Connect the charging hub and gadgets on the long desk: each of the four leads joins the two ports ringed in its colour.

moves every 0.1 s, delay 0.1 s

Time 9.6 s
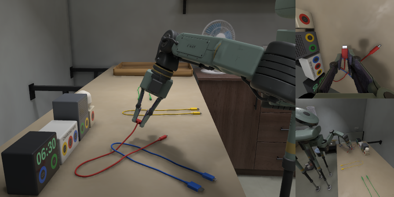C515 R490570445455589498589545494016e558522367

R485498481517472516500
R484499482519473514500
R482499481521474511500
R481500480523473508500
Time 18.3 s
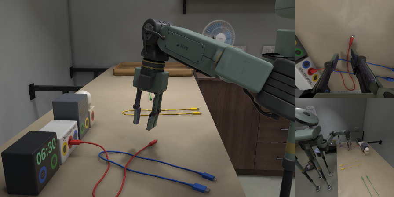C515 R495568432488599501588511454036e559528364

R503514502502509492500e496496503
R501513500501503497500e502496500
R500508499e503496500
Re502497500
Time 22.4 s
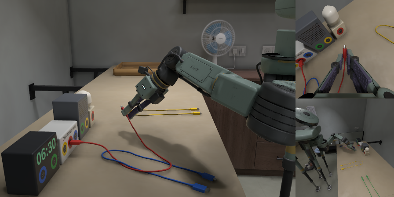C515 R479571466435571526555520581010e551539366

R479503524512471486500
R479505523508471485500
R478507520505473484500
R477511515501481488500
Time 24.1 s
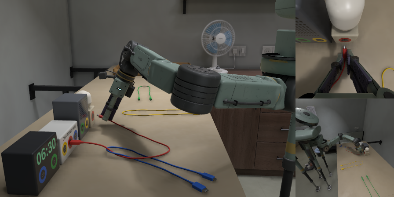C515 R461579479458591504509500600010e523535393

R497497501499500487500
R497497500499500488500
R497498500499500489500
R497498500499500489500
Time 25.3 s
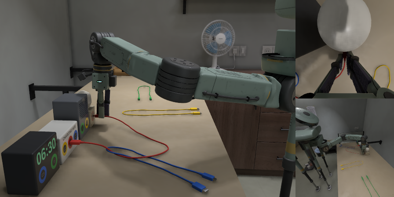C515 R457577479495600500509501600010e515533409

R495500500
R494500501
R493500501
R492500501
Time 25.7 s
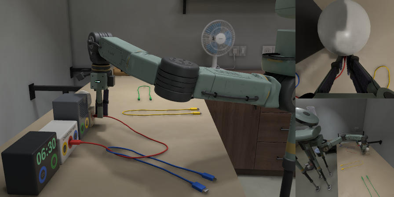C515 R455577479495600500509501600010e514533410

R491501501
R492501500
hold
R493501501501500502500
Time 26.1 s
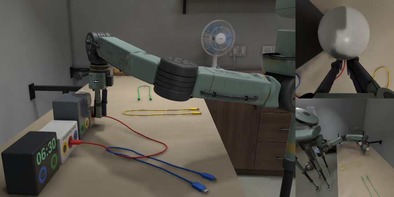C515 R454577479496600499510501600010e514533412

hold
hold
R497501500
R501501500
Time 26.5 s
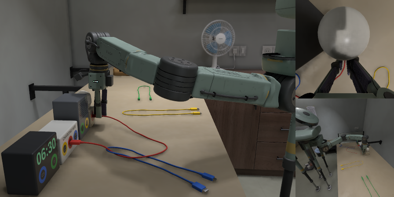C515 R454577479496600500510501600010e514533412

R501500500
R501500500
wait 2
R501500500500500499512
hold
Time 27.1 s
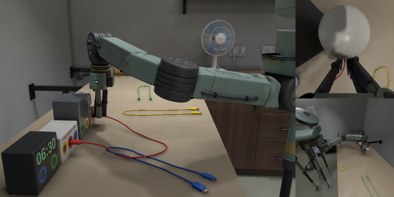C515 R454577479494600500510500600010e514533410

R501500500500500500500
hold
hold
hold
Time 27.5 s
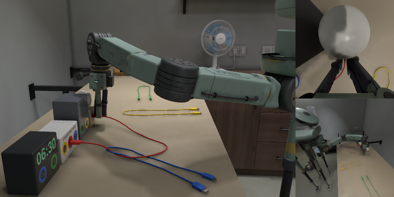C515 R455577479494600500510500600011e514533410

hold
hold
hold
hold
R504492501
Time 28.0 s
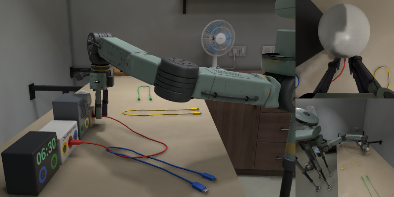C515 R455577479495600500510500600022e514533410

R509484503502499502500
R514480510507494509500
R518481518514488517514
R519485524519484520500e516508467
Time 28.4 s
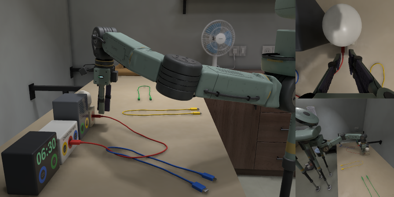C515 R458571481489599505506496600022e516531407

R519489530522483520500e514515471
R517493535523482518500e509517480
R517496538524482516500e504517489
R517497541524483511500e496519502
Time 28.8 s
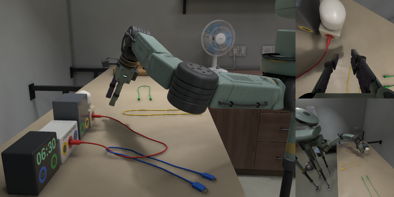C515 R467566495453584528485461591036e522537394

R517499544524483507500
R517500549524482503500
R517500552522482499500
R516501552518483493500
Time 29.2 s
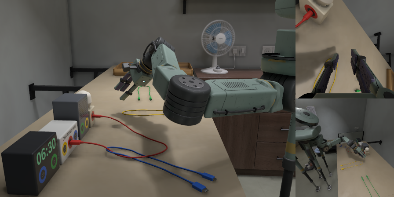C515 R474565512439568540471434569036e518543400

R515502552515483489500
R513501550511483484500
R513501550507482480500
R511502547503482477500
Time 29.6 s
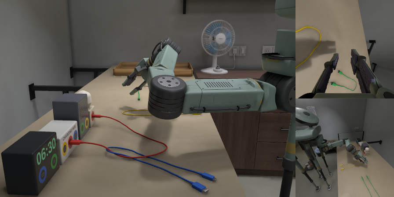C515 R480566535439569539445428542036e509547424

R510502546499481475500
R508503541495482474500
R507503538492482473500
R504504532490483475500
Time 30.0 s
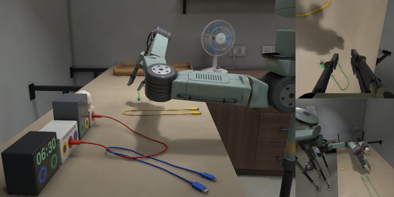C515 R485567554459588523414455523036e507543455

R503504527490485478500
R502507521489488481500e525484555
R500511517490492484500e527483551
R499512511493495489500
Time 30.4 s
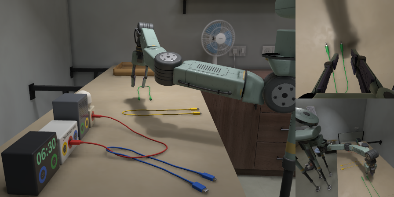C515 R487569566490600501401490507036e516537483

R499512504497497496500
R498509499
R498504499
hold
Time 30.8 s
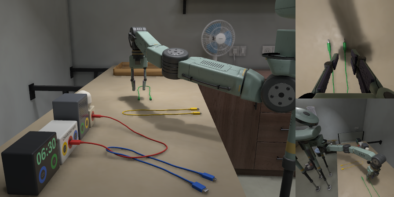C515 R487574569500600494400500502036e522535492

hold
hold
hold
R500501499500500500483
R501507496500498500500
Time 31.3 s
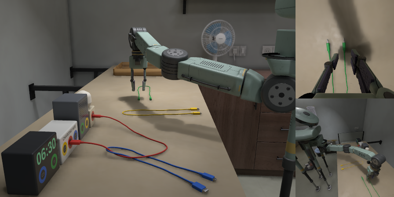C515 R487574569500600495400500502036e522535492

R501514492500496500500
R500519492
R500520496500498500500
R500516499
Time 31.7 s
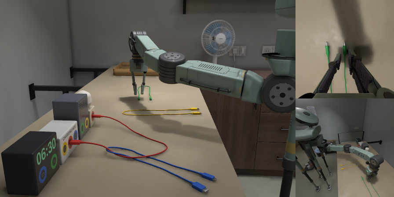C515 R487579566500600495400500499019e518539488

R500509500
R500504499
hold
hold
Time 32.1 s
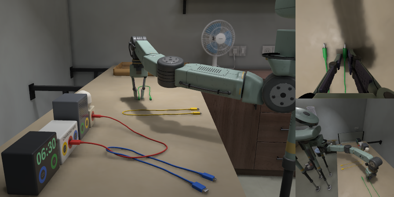C515 R487584566500600495400499498019e518542486

R500500500500500500481
hold
hold
hold
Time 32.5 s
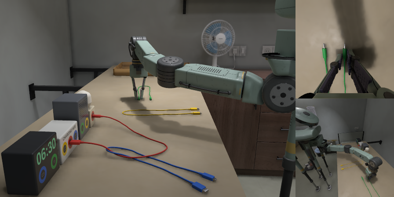C515 R487584566500600495400499498011e517542486

hold
hold
hold
hold
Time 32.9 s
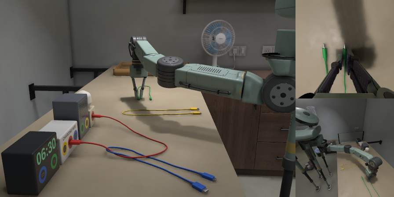C515 R487584566500600495400499498010e517542486

R500491499
R499482495501502501500
R498478484504507507500e487485468
R497479472507513513500e479484442
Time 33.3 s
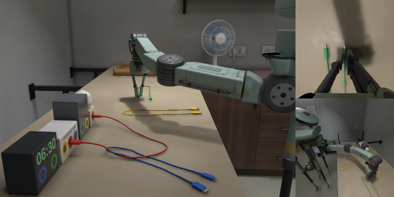C515 R487579565497600496400497500010e517540485

R497483461508517516500e479491429
R497487454507520518500e483497423
R496491450505521519500e490500423
R495493448503521519500e497501425
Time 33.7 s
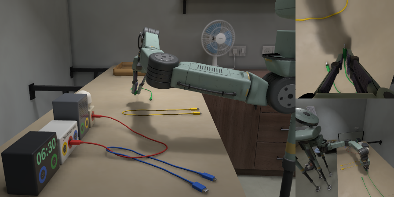C515 R485572547473596511407471524009e508536457

R494495444500520519500e503504425
R494497444498519518500e510503429
R493498444495519518500
R492499443493519516500
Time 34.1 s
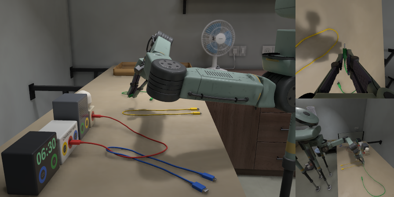C515 R483571524452585523430447548010e509536425

R491499443491518514500
R491500443490517513500
R490500441487516512500
R491501442486516509500
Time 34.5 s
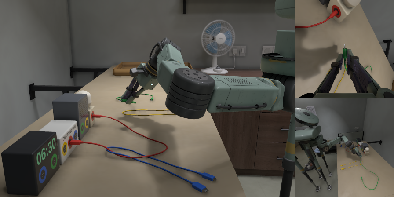C515 R479570499441576527459443571009e521538396

R489502442483516507500
R489502444482516505500
R488503443480516503500
R487504444478516501500
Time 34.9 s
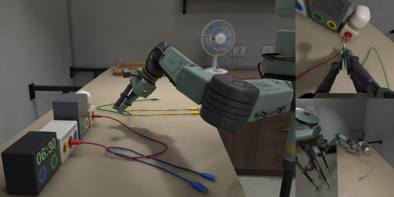C515 R473571471439577521486463592009e541537374

R486505447477516498500
R485506454477516495500
R482510465481512494500
R480514478486507494500
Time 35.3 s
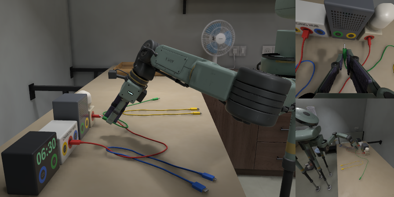C515 R467573453446584510505492599010e547533370

R482515489492503496500
R486511498
R492506500
hold
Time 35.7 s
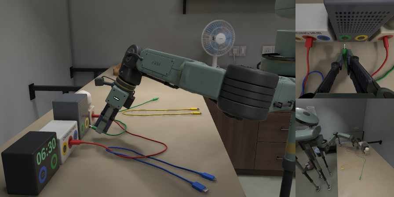C515 R460579448450587504509501600010e544532373

hold
hold
hold
R500501501500501499500
R499501501500501496500
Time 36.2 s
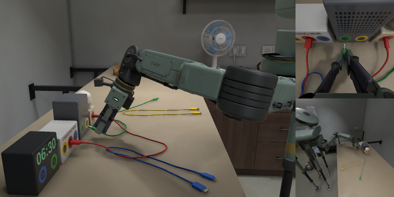C515 R460579448450587504510501600010e543532373

R498502500499500492500
R497500500499500489500
R497499500499500488500
R497498500499500487500
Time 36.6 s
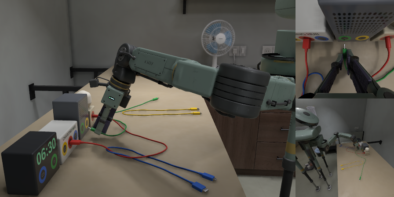C515 R459579449460591504510501599010e540531376

R498497501499500487500
R498496501499500488500
R497497500498500490500
R497497500498500490500
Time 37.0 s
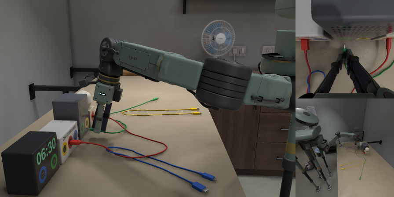C515 R458578449477597503511500599010e534529382

R497497500499500490500
R496497500500500492500
R496498500500500493500
R495499501
